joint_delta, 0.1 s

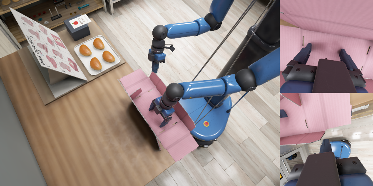R joints 11 -6 108 22 -89 -6, 450 -200 929, 27 33 -90, 0 -94 -35, 0. L joints -22 22 73 -6 -80 21, 590 29 918, 28 -1 -96, -3 -100 0, 94. Torso joints 801. Base. Camera 868 263 1866, -26 -37 -89, -84 54 2

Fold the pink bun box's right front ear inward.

R452520475487514540500 L500502475503513496500 B500500500
